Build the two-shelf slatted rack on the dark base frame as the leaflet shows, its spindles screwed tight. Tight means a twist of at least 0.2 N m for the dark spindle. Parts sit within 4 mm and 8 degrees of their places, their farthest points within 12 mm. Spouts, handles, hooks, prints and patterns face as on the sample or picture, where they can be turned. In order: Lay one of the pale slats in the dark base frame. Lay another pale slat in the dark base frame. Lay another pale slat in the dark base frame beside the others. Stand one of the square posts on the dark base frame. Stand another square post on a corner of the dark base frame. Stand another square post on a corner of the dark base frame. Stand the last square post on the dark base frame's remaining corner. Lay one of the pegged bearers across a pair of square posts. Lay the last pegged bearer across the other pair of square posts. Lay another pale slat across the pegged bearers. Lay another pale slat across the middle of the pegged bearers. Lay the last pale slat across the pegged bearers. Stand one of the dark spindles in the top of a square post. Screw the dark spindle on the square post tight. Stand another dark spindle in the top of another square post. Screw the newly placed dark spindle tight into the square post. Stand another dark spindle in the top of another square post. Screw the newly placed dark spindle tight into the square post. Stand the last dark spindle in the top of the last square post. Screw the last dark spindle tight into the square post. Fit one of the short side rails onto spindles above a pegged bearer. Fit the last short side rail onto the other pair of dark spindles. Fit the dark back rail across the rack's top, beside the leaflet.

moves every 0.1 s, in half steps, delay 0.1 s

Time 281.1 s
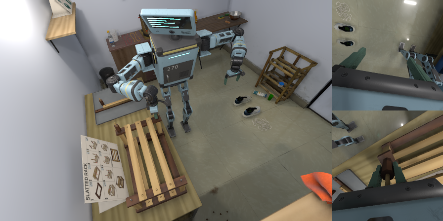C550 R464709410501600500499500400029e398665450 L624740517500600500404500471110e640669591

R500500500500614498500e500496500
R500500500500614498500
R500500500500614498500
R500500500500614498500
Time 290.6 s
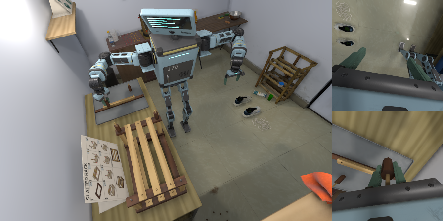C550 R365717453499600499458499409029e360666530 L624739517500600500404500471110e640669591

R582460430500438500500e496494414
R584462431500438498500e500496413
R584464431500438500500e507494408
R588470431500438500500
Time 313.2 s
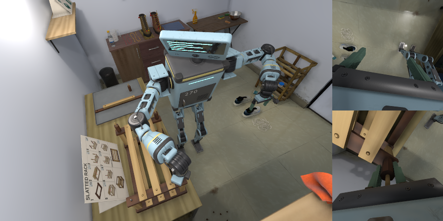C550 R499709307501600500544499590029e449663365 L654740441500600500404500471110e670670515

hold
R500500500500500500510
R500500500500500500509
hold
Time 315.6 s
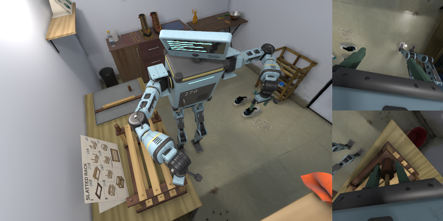C550 R499709307501600501497501400038e450662365 L654740441500600500404500471110e670669515

R500500500498388500500e498496500
R502500500500388500500
R500498500500386500500
R500500500500386500500
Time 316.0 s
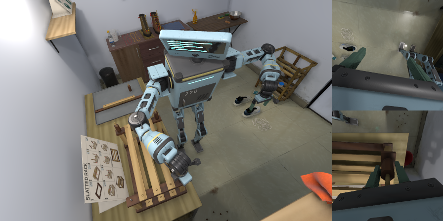C550 R499709307501600501565500424038e450662365 L654740441500600500404500471110e670669515

R500500500498388500500e496496499
R500500500498388500500
R498500500500386500500
R500498500500404500487
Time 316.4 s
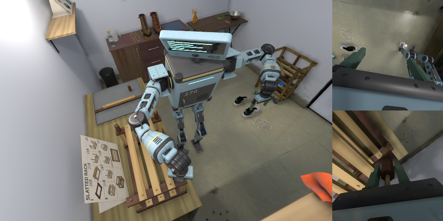C550 R499709307501600500600499498038e449662365 L654740441500600500404500471110e670670515

R500500500500448500500
R500500500
hold
R500500500500518500500
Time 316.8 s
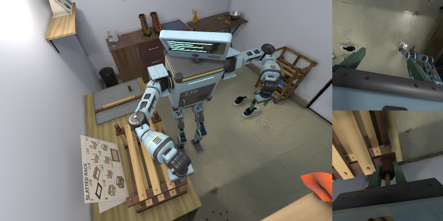C550 R499709307501600501595499531029e449662365 L654740441500600500404500471110e670670515

R500502500500560500500e500494500
R500502500500598500500
R500502500500612500500
R500502500500612500500
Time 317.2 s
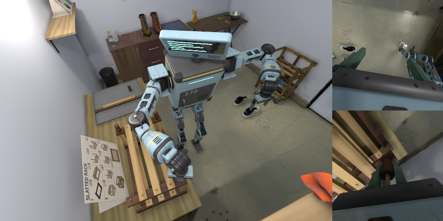C550 R499709307501600500598499481029e449662365 L654740441500600500404500471110e670670515

R500502500500612500500e500496500
R500502500502614500500
R500502500502614500500
R500502500502612500500
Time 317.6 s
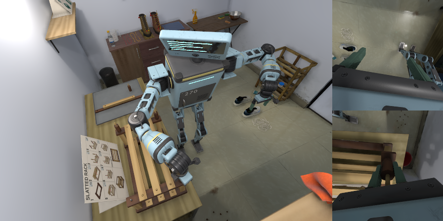C550 R500709307501600500551500414029e449662365 L654740441500600500404500471110e670670515

R500500500502612500500e500498500
R500500500502614500500
R500500500502614500500
R500500500502612500500e502498502
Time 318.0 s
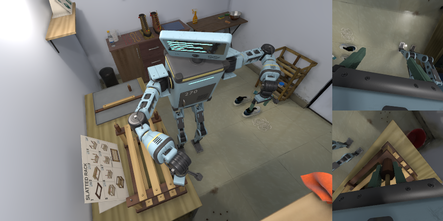C550 R500709306501600500459501409029e449663365 L654740441500600500404500471110e670670515

R500500502500612500500
R500500502502614500500
R500500500502614500500
R500500500500612500500e500498500
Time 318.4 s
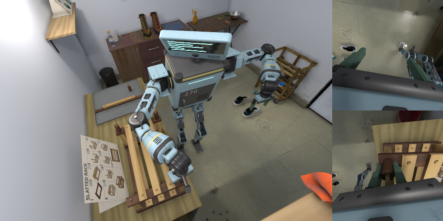C550 R499709306501600501405501470029e450663365 L654740441500600500404500471110e670670515

R500500500500612500500
R500500500500612500500
R500500500500614500500e498500502
R500500500500614500500
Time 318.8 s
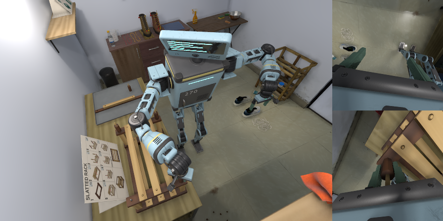C550 R499709306501600501409501541029e450663365 L654740441500600500404500471110e670670515

R500500500500614500500
R500500500500614500500e500498500
R500500500500612500500
R500500500500612500500
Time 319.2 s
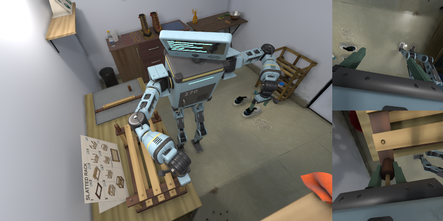C550 R499709306501600500481500598029e449663365 L654740441500600500404500471110e670670515

R500500500500614500500e500500500
R500500500500596500500
R500500500500552500500
R500500500500516500500
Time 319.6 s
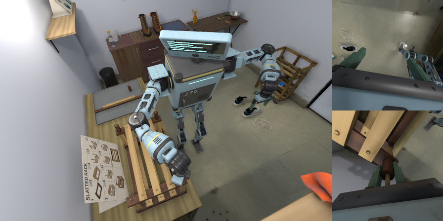C550 R499709307501600500543499590029e449663365 L654740441500600500404500471110e670670515

hold
hold
R500500500500500500510
R500500500500500500509
hold
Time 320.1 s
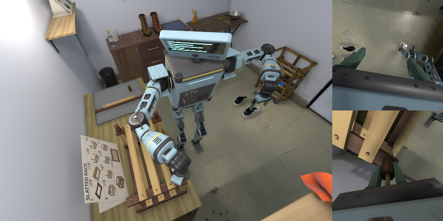C550 R499709307501600500545499589039e449663365 L654740441500600500404500471110e670670515

hold
R500500500500482500500
R500500500500440500500
R500502500500404500500e500496500
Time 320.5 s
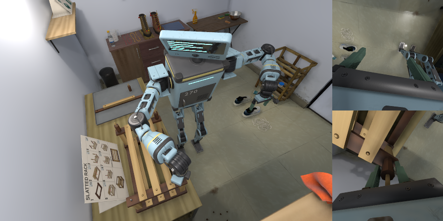C550 R499709306501600500540499591038e449663365 L654740441500600500404500471110e670670515

R500502500500390502500
R500498500500386502500
R500500500500386500500
R500500500500388500500e500496500
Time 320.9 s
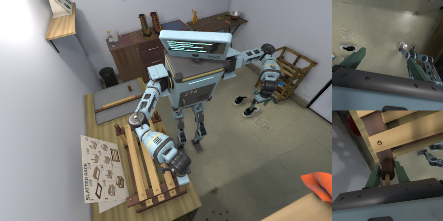C550 R499709307501600500465500594038e450663365 L654740441500600500404500471110e670670515

R500500500500388500500
R500498500500386500500
R500502500500386502500
R500500500500386500500e500496500
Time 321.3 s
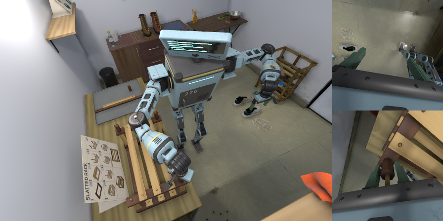C550 R499709307501600501407501536038e449663365 L654740441500600500404500471110e670670515

R500500500500388500500
R498500500500388500500
R500500502500388502500
R500500500500388502500e500494500
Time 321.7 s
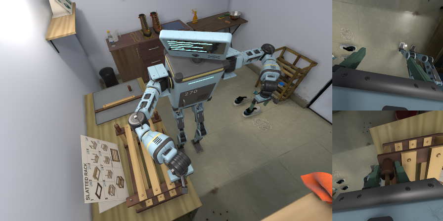C550 R499709307501600501411502454038e449663365 L654740441500600500404500471110e670670515

R500500500500386500500
R500500500500386500500
R500498500500388500500
R500500500500388500500e500496500
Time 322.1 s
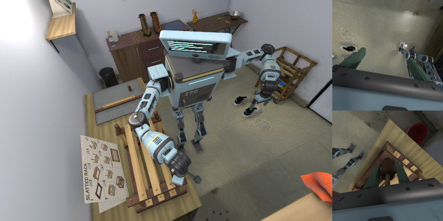C550 R499709307501600501476501403038e449662365 L654740441500600500404500471110e670670515

R500502500500386500500
R500500500500388500500
R500500500500388500500
R500500500498386500500e498494500
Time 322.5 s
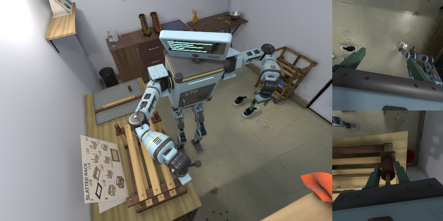C550 R499709307501600501565500424038e450663365 L654740441500600500404500471110e670670515

R500500500498386500500
R500498500500388500500
R500502500500388502500
R500500498500404500486
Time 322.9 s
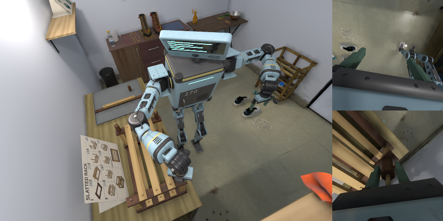C550 R499709307501600501600499498038e449662365 L654740441500600500404500471110e670670515

R500500500500448500500
R500500500500484500500
hold
R500500500500518500495e498492502
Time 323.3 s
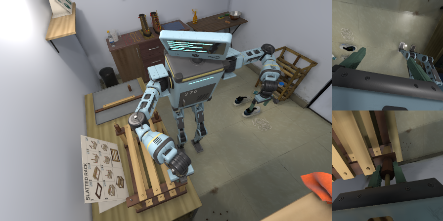C550 R499709306501600501595499532029e450663365 L654740441500600500404500471110e670670515

R500500500500564500500
R500500500500600500500
R500500500500612500500
R500500500500614500500e500498500
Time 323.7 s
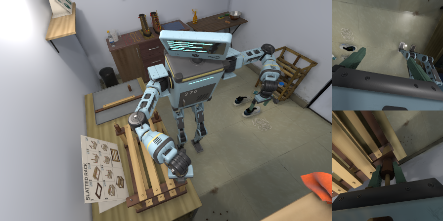C550 R499709306501600501600499490029e449662365 L654740441500600500404500471110e670670515

R500500500500616500500
R500500500500616500500
R500500500500616500500e500498500
R500500500500614500500
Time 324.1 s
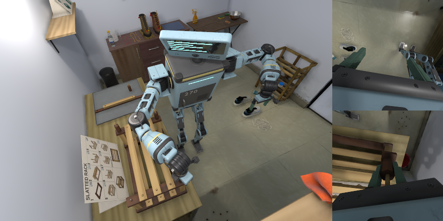C550 R499709306501600500558500418029e449663365 L654740441500600500404500471110e670670515

R500500500502614500500
R500500500502616500500
R500500500502616500500e502496500
R500500502502614500500
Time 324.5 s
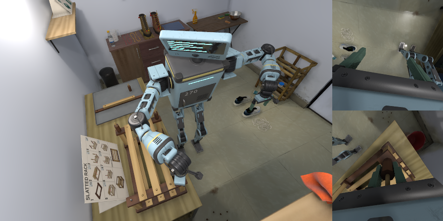C550 R499709306501600500476501403029e449663365 L654740441500600500404500471110e670670515

R500500502502614500500
R500500502502616500500
R500500502502616500500e500498500
R500500500502614500500
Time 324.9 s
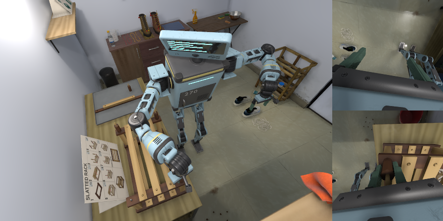C550 R499709306501600500411501455029e449663365 L654740441500600500404500471110e670670515

R500500500500614498500
R500500500500616498500e500498500
R500500500500616498500
R500500500500604498500
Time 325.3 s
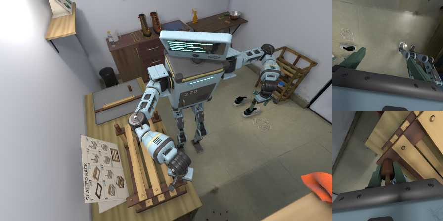C550 R499709306501600500408501539029e449663365 L654740441500600500404500471110e670670515

R500500500500576500500
R500500500500550500500
R500500500500540500500
R500500500500540500500
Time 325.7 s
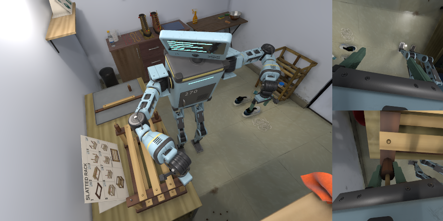C550 R499709307501600500445500584029e450663365 L654740441500600500404500471110e670670515

R500500500500540500500e500494500
R500500500500536500500
R500500500500528500500
R500500500500496500500
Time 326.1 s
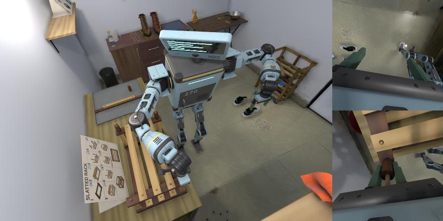C550 R500709307501600500472500596029e450663365 L654740441500600500404500471110e670670515

hold
hold
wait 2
R500500500500502500500
R500500500500506500500
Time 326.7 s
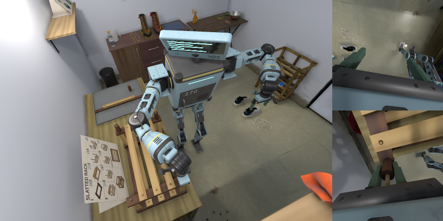C550 R500709307501600500469500595029e450663365 L654740441500600500404500471110e670670515

R500500500500510500500
R500500500500510500500
R500500500500508500500
hold
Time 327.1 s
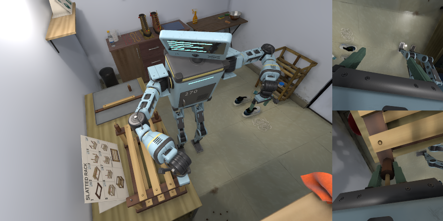C550 R500709307501600500473500596029e450663365 L654740441500600500404500471110e670670515

hold
R500500500500500500510
R500500500500498500513
hold
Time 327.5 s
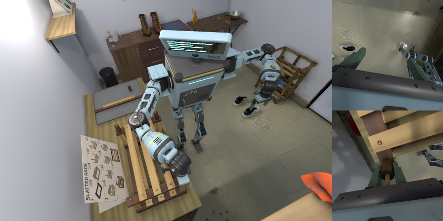C550 R500709307501600500474500597036e450663365 L654740441500600500404500471110e670670515

hold
hold
R500496500
R500478500
R500454500
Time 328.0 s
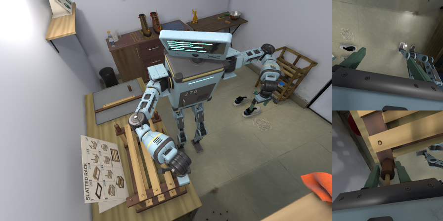C550 R500709307501600500474500597042e450663365 L654740441500600500404500471110e670670515

R500426500
R500410500
R502412502e516452501
R500426502
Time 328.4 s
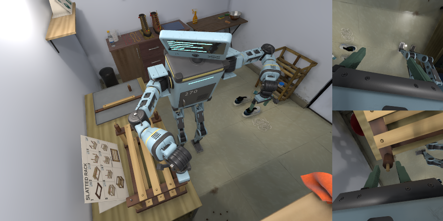C550 R499695306501600500474500596042e452657365 L654740441500600500404500471110e670670515

R500444500
R500460500
R500480500
hold
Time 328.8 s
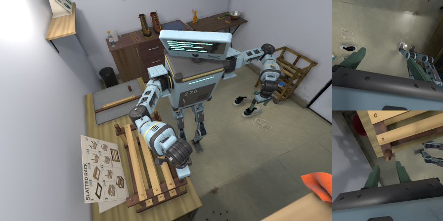C550 R500682307501600500474500596042e454650365 L654740441500600500404500471110e670670515

hold
hold
B501500496
B502501488
B502502479
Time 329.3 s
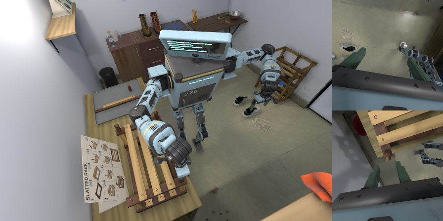C550 R498681307501600500474500597042e454649365 L654740440500600500404500472110e670670514

B503503471
B505503463
B506504455
B507505448
